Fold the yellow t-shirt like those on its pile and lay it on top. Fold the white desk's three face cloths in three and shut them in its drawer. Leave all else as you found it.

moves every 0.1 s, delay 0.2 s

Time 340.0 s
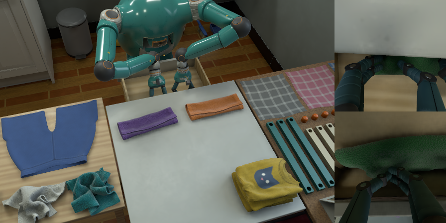C552 R500820516518576437596501527000t500495645i512504646m488505646e438751505 L531820531507597475404500472031t500525645i512477646m488476646e590725551

R500503499t500509496i500493497m500493497 L500503500500501500500
Rt500512494i500490495m500491496 L500503500
R500502500m500491496 L500503500
R500502499499500500500 L500503500
R500502499i500491496 L500504500
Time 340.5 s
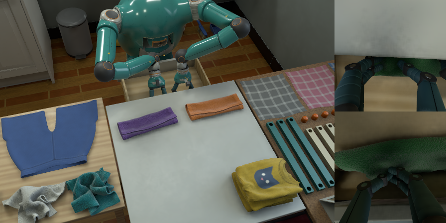C552 R500822516518575436596500527000t500497644i512503646m488503646e438752505 L531822531507597475404500473031t500525645i512477646m488476646e589726551

R500502499 L500504500
R500502499 L500503500i500499501
R500500500 L500500500
Lt500500501
Lm500499501
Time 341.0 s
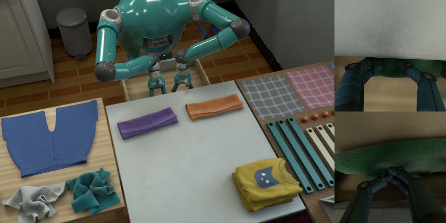C552 R500823516518574436596500527000t500497644i512503646m488503646e438753505 L531823531507597475404500473031t500525645i512476647m488476646e589727550

hold
hold
hold
Lt500501500
hold
hold
hold
hold
hold
Li500499500
Lm500499500
Li500500499
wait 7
Lt500501499
hold
Li500500501
Lt500501500
Lt500499500i500501500m500502500
Lt500494499i500505499m500506499
Lt500490498i500507498m500508498
Lt500492498
Lt500496499m500504499
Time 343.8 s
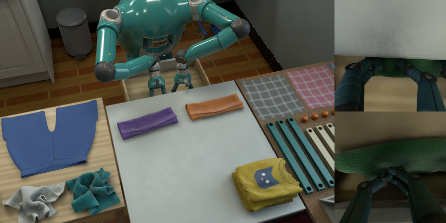C552 R500822516518574436596500527000t500497644i512503646m488503646e438753505 L531823531507597475404500473029t500524644i512477646m488478646e589727550

Lt500500501i500501501
Lt500502501i500499501m500500501
Lt500502501
hold
hold
Lt500501501m500499501
Li500499501
Lt500501501
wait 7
R499500499
R498500499
R496499499500501501500 L500502499
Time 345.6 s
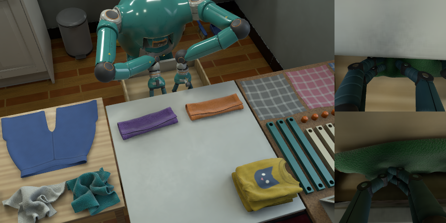C552 R500822516518574436596500527000t500497644i512503646m488503646e438753505 L531823531507597475404500473021t500520645i512481647m488483646e589727550

R495499499499501502500
R494499498
R493500498500500501500 L500501500
R492500498500501502500
R492500498
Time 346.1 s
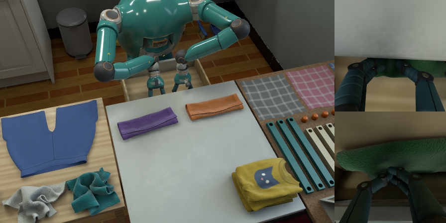C552 R497822515516574435596502527000t500497644i512503646m488503646e436752505 L531823531507597475404500473021t500520645i512481647m488483646e589727550

R491500497499501501500
R491501497500501502500
R491501497
R491500497499500501500
R491500498499500501500
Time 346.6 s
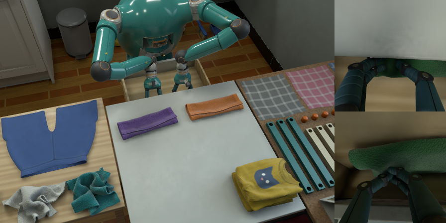C552 R493822514513574434597505525000t500498644i512503646m488503646e434752505 L531823531507597475404500473021t500520645i512481647m488483646e589727550

R491500498500501502500
R491500497500501502500
R491500497
R491501498499501502500
R492501498
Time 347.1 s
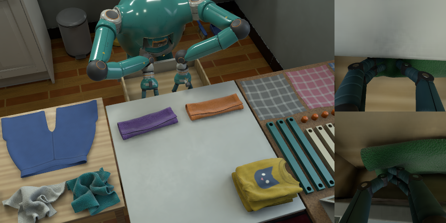C552 R488822512511574434597507524000t500498644i512503646m488503646e429751505 L531823531507597475404500473022t500521645i512481647m488482646e589727550

R493501499500500502500
R493501499e497496501
R495500499500501501500
R496500498499501501500
R497500499499501502500
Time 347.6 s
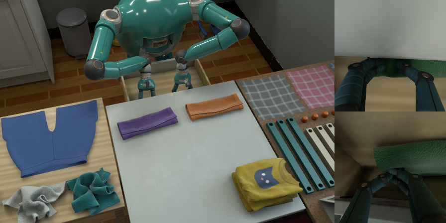C552 R484822511509574433597510524000t500498644i512503646m488503646e427750505 L531823531507597475404500473022t500521645i512481647m488482646e589727550

R497500500
R499499500502500502500
R499498501505500502500
R500496502506501502500
R500495503506501503500
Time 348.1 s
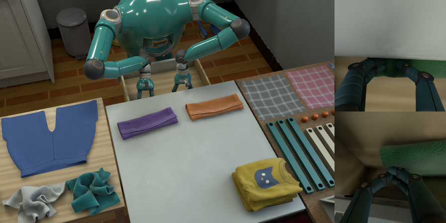C552 R482822511505574433597513522000t500498644i512503646m488503646e427749505 L531823531507597475404500473022t500521645i512481647m488482646e589727550

R501494504506501503500
R501493505505501502500
R501493505505501502500
R501494505505501502500
R501495503504500501500
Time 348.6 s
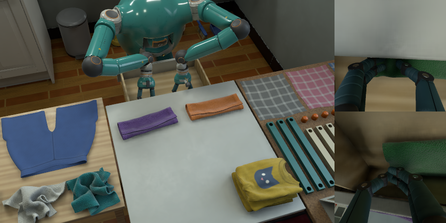C552 R482819513501581441596515522000t500498644i512503646m488503646e426745505 L531823531507597475404500473022t500521645i512481647m488482646e589727550

R500497502502500501500
Rt500504498i500496498m500497499
Rt500500501i500499500m500499500
Rt500499500i500501500m500501500
hold
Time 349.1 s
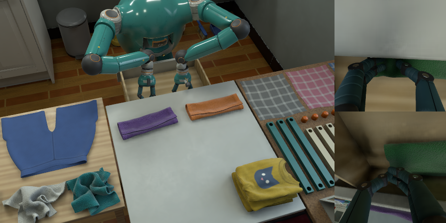C552 R482817515498584446596517522000t500497644i512503646m488503646e426742505 L531823531507597475404500473022t500521645i512481647m488482646e589727550

hold
Rt500501499i500498499m500498499
R500500500501500500500
R501498501502500500500t500496500i500504500m500503500 L500499500
R502495503504500499500t500486501i500513501m500513501 L500496501501500500500
R503492504506500499500t500480501i500518501m500518501 L501492502
R503489506508500499500i500516501m500516501 L501489502m500501500
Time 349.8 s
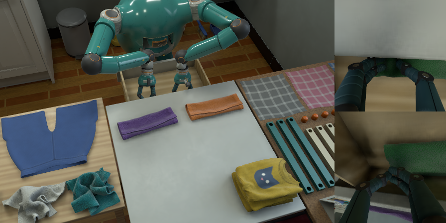C552 R483816516498586449596516523000t500491645i512508646m488508646e425741506 L531823531507597476404500473022t500521645i512481647m488482647e589727551

R504487507510500499500i500510500 L501486503
R504486507512500499500e490485504 L501485504501500500500
R505486506513500499500 L501484503t500505500i500495500m500493500
R506487505512500498500 L501483503501500500500
R506487504509500498500 L502484504
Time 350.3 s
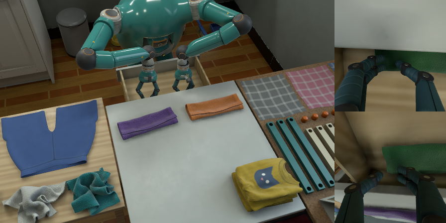C552 R485809519499594466596510525031t500475645i512524647m488524647e420734507 L531815533507597476404500473023t500522645i512480647m488482647e591721554

R505487504506499498500 L503484504502500500500t500501500
R506488504504499498500 L505483503
R506488503503500498500 L507483503502500500500
R506488503503500499500 L510483503e511487515
R507489502503500499500e502492501 L511483502502500500500e512488516
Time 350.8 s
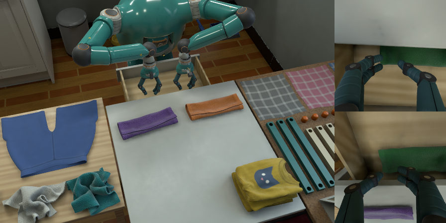C552 R488803522503597477596504527032t500475645i512524647m488524647e418731508 L533807535506597479404500473032t500525645i512476647m488476647e594717557

R507490501502500498500 L511484502e512491515
R506491500502500498500 L510486502501500500500
R504494500 L508490502501500500500
R503496500501500500500 L505493500
L503497500
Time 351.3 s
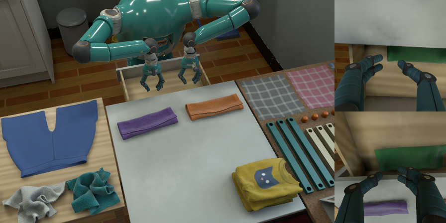C552 R491797523505598482596500527032t500475645i512524647m488524647e418728509 L539798537506598481404501473032t500525645i512476647m488476647e601711567

L501499500
hold
hold
R503496499501500500500 L503496498501500501500
R508491497 L508490496502500501500
R513485494502500500500 L514484493502499501500
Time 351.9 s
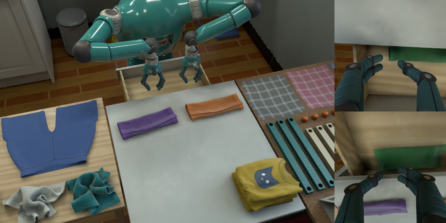C552 R492797523505598482596500527032t500475645i512524647m488524647e419728509 L539797537506598482404501473032t500525645i512476647m488476647e601711568

R517482492503500501500 L518480491503500501500
R522480489503500501500 L522478488504500501500
R525481487504499501500 L525480486504500501500
R527487486504499501500 L526487484504500501500e510500514
R526495485503500500500 L526494484503500501500
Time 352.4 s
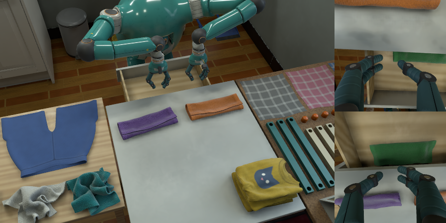C552 R499789519504599486596500527032t500475645i512524647m488524647e425725509 L548788533504599487404500473032t500525645i512476647m488476647e608710576

R527499483502500500500 L527498483503500500500
R527499482502500500500 L528500482503500500500
R528500481502500501500e526500500 L528501480502500501500
R528501480502500501500 L528501479502500500500
R529501479502500500500 L528502478502500500500
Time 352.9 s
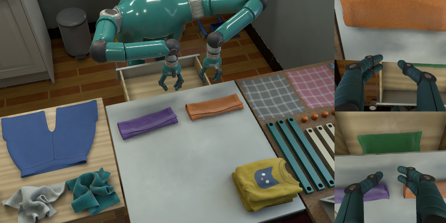C552 R516785510502600493596500528032t500475645i512524647m488524647e442725508 L564784524501600494404500473032t500525645i512476647m488476647e613713582

R529502477502500500500 L528502477502500500500
R529502476502500500500 L528503476502500500500
R529502476502500500500 L528503476502500501500e496504491
R527503477 L527504477
R524503479501500500500 L523503480501500500500
